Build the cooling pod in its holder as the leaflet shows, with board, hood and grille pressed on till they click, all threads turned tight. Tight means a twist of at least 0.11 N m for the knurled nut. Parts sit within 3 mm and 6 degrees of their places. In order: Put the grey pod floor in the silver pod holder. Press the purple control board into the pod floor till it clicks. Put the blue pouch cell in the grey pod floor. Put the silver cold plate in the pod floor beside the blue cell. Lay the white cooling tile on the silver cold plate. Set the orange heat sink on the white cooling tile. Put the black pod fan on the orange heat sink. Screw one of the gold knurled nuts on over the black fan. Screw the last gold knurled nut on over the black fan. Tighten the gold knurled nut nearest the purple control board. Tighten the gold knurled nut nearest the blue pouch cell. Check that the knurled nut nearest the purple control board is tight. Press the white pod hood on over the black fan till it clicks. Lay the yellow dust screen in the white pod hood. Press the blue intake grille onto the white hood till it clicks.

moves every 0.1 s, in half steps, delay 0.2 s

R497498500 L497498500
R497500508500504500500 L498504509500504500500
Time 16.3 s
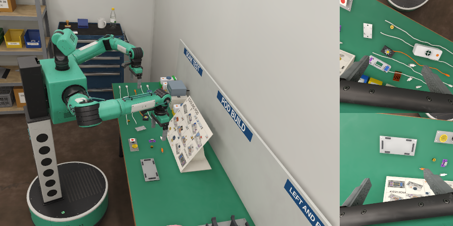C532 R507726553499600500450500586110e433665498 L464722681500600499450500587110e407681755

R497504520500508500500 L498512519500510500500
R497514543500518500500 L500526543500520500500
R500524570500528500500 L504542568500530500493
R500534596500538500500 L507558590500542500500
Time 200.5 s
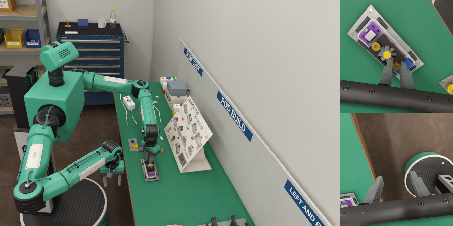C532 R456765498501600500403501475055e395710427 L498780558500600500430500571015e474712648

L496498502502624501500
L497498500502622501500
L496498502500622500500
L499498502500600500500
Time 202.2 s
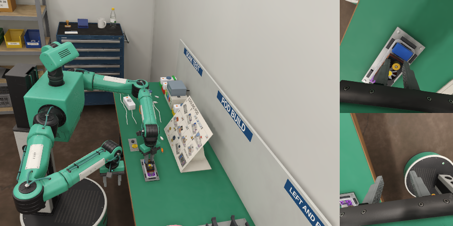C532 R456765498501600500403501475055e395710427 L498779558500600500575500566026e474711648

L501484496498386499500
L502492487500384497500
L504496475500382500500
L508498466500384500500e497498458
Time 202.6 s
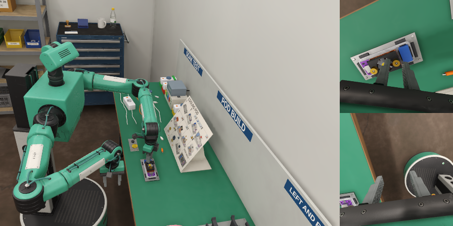C532 R456765498501600500403501475055e395710427 L498776557500600500520500598026e474710648

L509498462498384499500
L509496462500384497500
L506498469500384500500
L504500475500382500500
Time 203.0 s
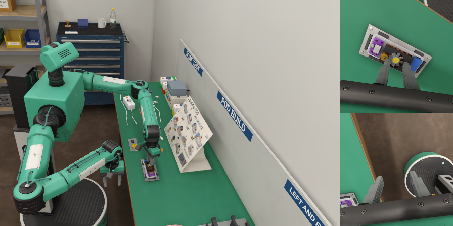C532 R456766498501600500403501475055e395711427 L500776550500600500439500579026e474710640

L502506487498382499500
L500512497500384497500
L498516503500404497500
L499514502498430499500
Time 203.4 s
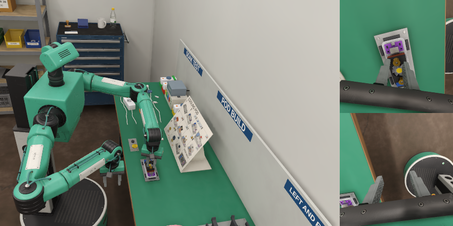C532 R456765498501600500403501475055e395711427 L502777544500600500400500506026e473711634

L499508502500460500500
L499500502500484500474
hold
hold
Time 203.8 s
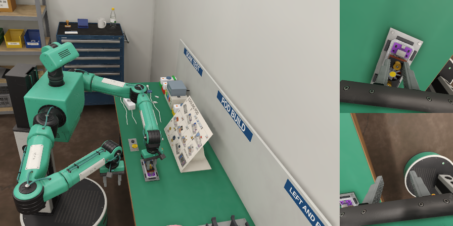C532 R456765498501600500403501475055e395711427 L502780545500600500412500453026e473712633

hold
L498498503500502500500
L498498503500520500500
L498498503500544500500
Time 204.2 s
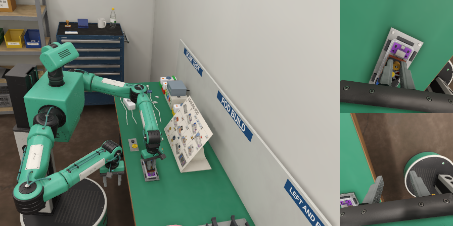C532 R456765498501600500403501475055e395711427 L502780544500600500412500452015e473712633

L499498502500576500500
L499498502500602500500
L500500503500618500500
L499500504500622500500
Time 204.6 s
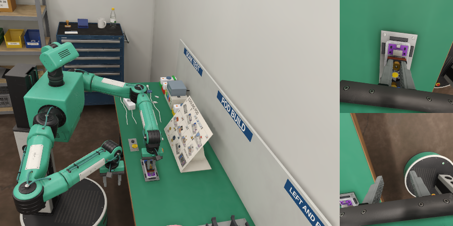C532 R456765498501600500403501475055e395711427 L502780544500600500400500490015e473712634

L499500504501602498500
L499498504501576498500
L502498504501546498500
hold
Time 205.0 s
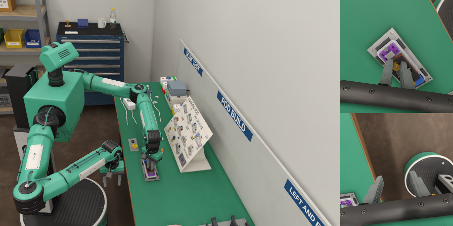C532 R456765498501600500403501475055e395711427 L501780544500600500422500562015e473712634

hold
L499498502500500500500
hold
hold
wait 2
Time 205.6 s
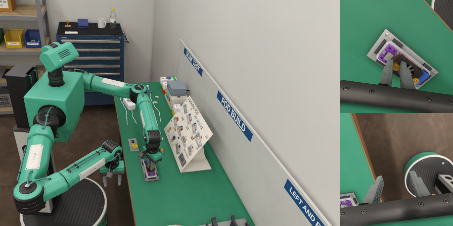C532 R456765498501600500403501475055e395711427 L501780544500600500431500572015e473712633

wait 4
L499498502500500500514
hold
hold
hold
L496488509498496499500
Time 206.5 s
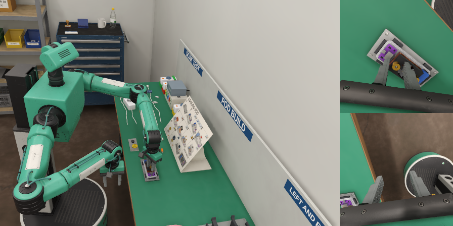C532 R456765498501600500403501475055e395711427 L502780544499600500431500572029e473712633

L494466521500488497500
L490452543501472498500
L481456568500454500500
L470472595499434502500
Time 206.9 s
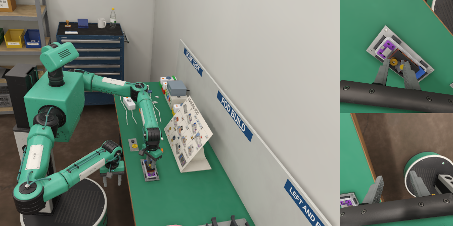C532 R456765498501600500403501475055e395711427 L501775547501600500427501568029e473710636

L466486615500420500500
L460496628500410500500
L458498631500408500500
L458498631499406502504
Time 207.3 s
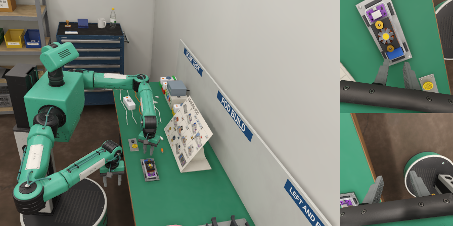C532 R456765498501600500403501475055e395711427 L495771568501600500403501524029e474706656

L458500634500404500500
L460500633502406501508e454494626
L460500633502406501500e446492620
L460500633502406501507e436496620
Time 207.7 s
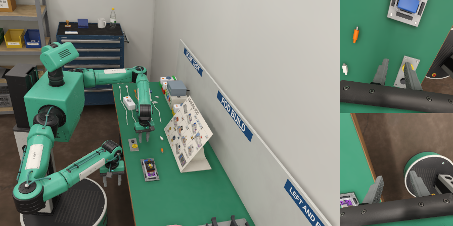C532 R456765498501600500403501475055e395711427 L487771595501600499410501457038e469705684

L460498633500406500500e426500614
L460502633499406502506e414502613
L460500633499406502500
L461498634502406501506
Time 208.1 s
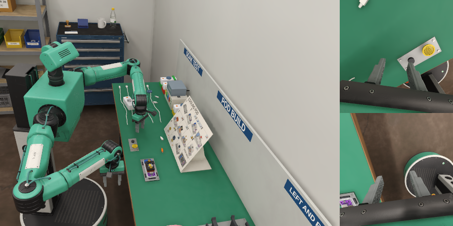C532 R456766498501600500403501475055e395710427 L479771623501600499458500409051e455704709

L460500633502406501500
L461500631502406501506
L459500630502406501500
L460500628502408501507e368502561
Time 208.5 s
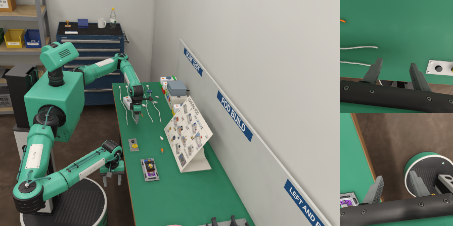C532 R456765498501600500403501475055e395710427 L471771651500600499525499403063e432705732

L459498630500406500500e361502550
L461498631500406500505e364504540
L462500629502408501500
L463498628502408501500
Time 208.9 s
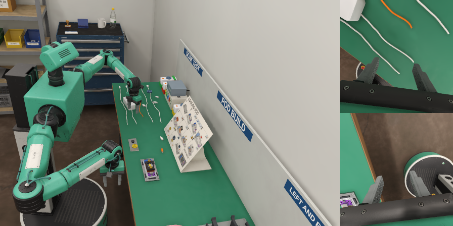C532 R456765498501600500403501475055e395710427 L463771679500600499581499442075e403706746

L462498629502406501500
L462500622502412501500
L465504609503422500500e415506496
L473512585503440500500e440508492
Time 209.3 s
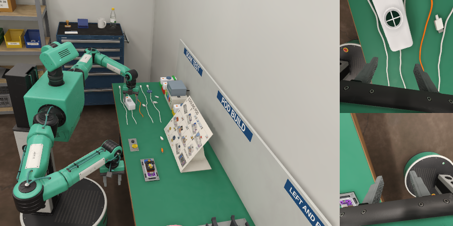C532 R456765498501600500403501475055e395710427 L455771706500600499600500506075e375707750

L483524555502460501500
L493526530500478500500
L496516512500490500500
hold
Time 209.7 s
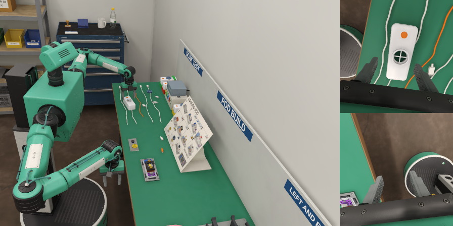C532 R456765498501600499403501475055e395711427 L450775722500600499590500544075e361708749

hold
hold
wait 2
L498498496
hold
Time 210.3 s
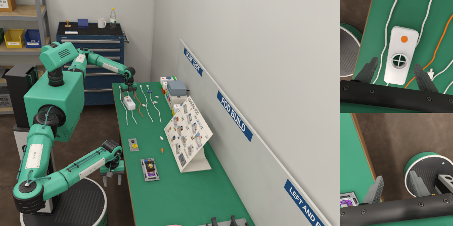C532 R456765498501600499403501475055e395711427 L450776723500600499589500546075e361708749

hold
hold
L504504505
L508510509501500498496
L505520506
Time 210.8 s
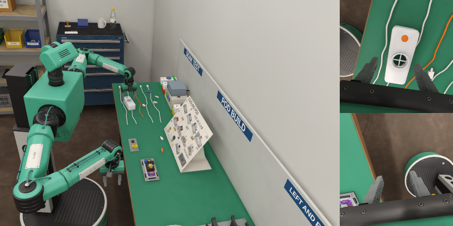C532 R456765498501600499403501475055e395711427 L450776722500600499589500546075e361708749

L502526501500500500497
L498530499
L498530499
L497522500
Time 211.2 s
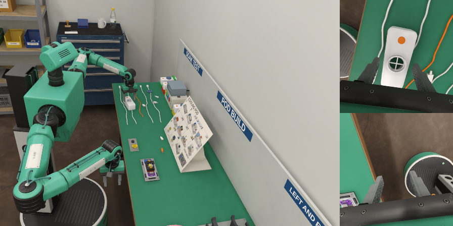C532 R456765498501600499403501475055e395711427 L451780724500600500589500546068e363708750

L497512500
hold
L498500499500502500497
L498498499500502500482
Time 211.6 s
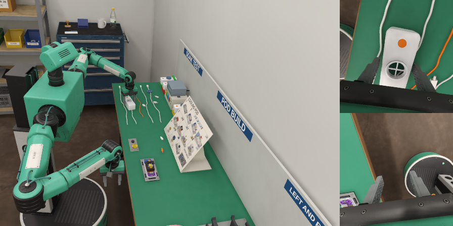C532 R456765498501600499403501475055e395711427 L451785724500600500589500546068e364707750

hold
hold
hold
L498498499500498500493
L498498499500498500504
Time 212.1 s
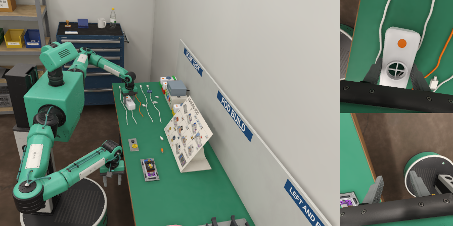C532 R456765498501600499403501475055e395711427 L451786724500600500589500545055e364707750

hold
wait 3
L498488499
L501472496500504500500
L505448481500512500500
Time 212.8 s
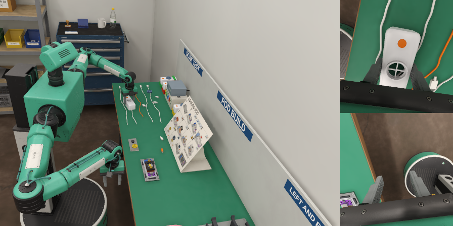C532 R456765498501600499403501475055e395711427 L451786724500600500589500546055e364707750

L510430460500522500500
L519426432501540498500
L526436407500554500500
L532458386500566500500
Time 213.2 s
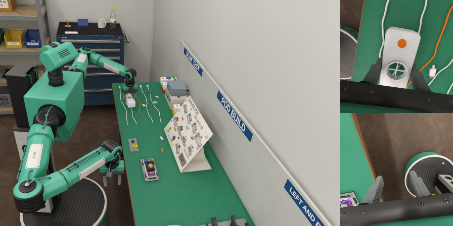C532 R456765498501600499403501475055e395711427 L453776720500600500593500538055e365707750

L534478375500572500500
Re503500500 L535492371500574500500e622490488
L534496370499574502500e633486478
L535498368498576499500e635486467
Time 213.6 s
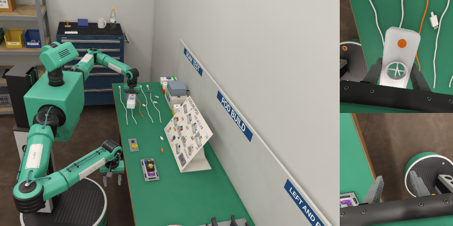C532 R456765498501600499403501475055e395711427 L459767697500600500600500493055e382707750

L535500368498576499500
L535498371500576500500
L535498371499574502500
L536498367497576500500e632492419
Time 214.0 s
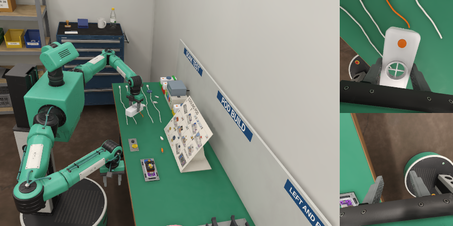C532 R456765498501600499403501475055e395711427 L467766669500600501581500441055e411704743

L536498369498576499500e623490408
L535498371498574499500e613494400
L536500369498576499500e605502391
L538498371498576499500e594502386
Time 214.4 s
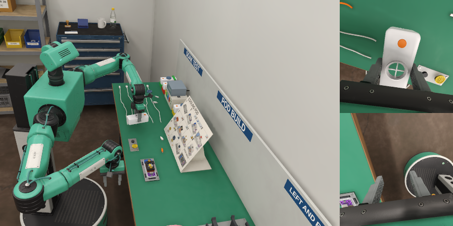C532 R457765498501600499403501475055e395710427 L475766641500600501537501407055e439702727

L537500372498574499500e584502380
L538496371498574499500e573502377
L538498371498576499500e563506374
L538498371498576499500e552504376
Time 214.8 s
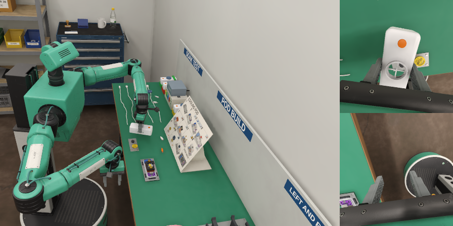C532 R456765498501600499403501475055e395710427 L483766613500600501482501402055e459702703

L538498371498576499500
L538498373500574500500
L537498375500572500500
L533500390498564499500
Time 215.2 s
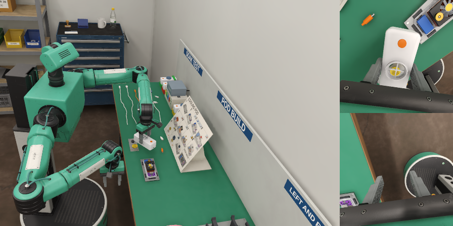C532 R456766498501600500403501475055e395711427 L490767585500600501433500426055e471703676

L528506411498554499500
L520518440498538499500
L514528465498522499500
L507520488498510499500
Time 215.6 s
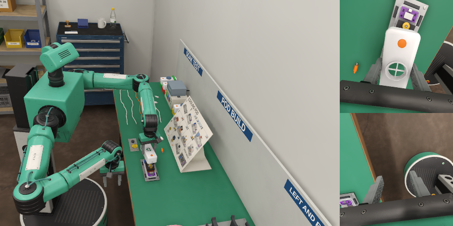C532 R456765498501600500403501475055e395711427 L497767560500600501406500466055e474705651

L503508500
hold
hold
hold
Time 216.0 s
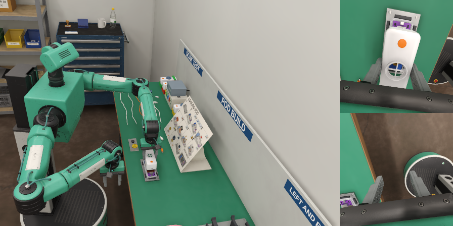C532 R456765498501600500403501475055e395711427 L499771555500600500403500476055e474707646

hold
hold
L498496506
hold
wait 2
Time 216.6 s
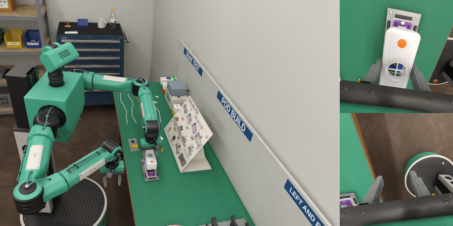C532 R456765498501600500403501475055e395711427 L499771556500600500403500476055e474707646

hold
L497500500
L496502499
L497504498
L500504497
L501504496
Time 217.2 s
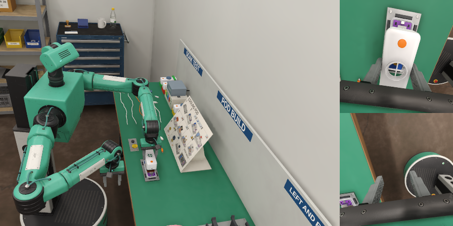C532 R456765498501600500403501475055e395711427 L499772556500600500403500476055e474708646

L499506494
L499506494
L500506493
L500506493
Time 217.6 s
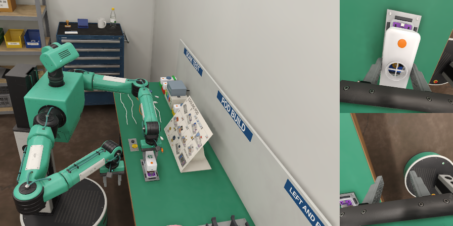C532 R456765498501600500403501475055e395711427 L499773554500600500403500476055e474708644

L499508494
L499508494
L499506494
L499506494
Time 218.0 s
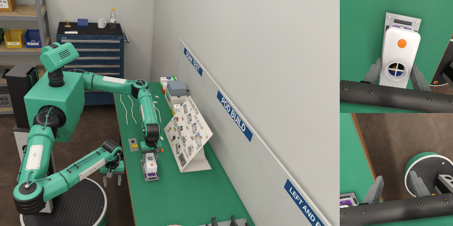C532 R456765498501600500403501475055e395711427 L500775553500600500403500476055e474710643

L500508497
L500508500
L499506502
L499506502
